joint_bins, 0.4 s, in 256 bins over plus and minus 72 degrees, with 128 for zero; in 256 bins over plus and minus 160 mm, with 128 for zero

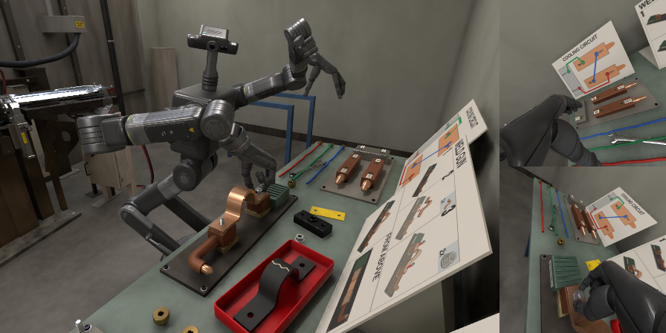R joints 67 106 -45 110 119 -66 -28, 376 -446 81, 0 0 -100, 83 56 0, 8, tips 15 31 125, 15 64 126, 6 43 74, -10 40 66, -22 39 59. L joints 119 3 -60 79 66 -114 66, 501 -45 267, 0 0 -100, -100 0 0, 96, tips 15 12 123, 21 -106 124, 4 -106 125, -13 -107 122, -28 -104 102. Torso joints 181. Base. Camera 538 -1095 437, -25 88 -40, 96 28 1

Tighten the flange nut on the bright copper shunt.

129 122 130 120 134 116 109 0 128 129 128 129 124 128 128 128 128 128 128 128 128 128 128 128 128 128 128 128 128 128 255 128 128 128 128 128 128 128 128 128 128 128 128 128 128 128 128 128 128 128
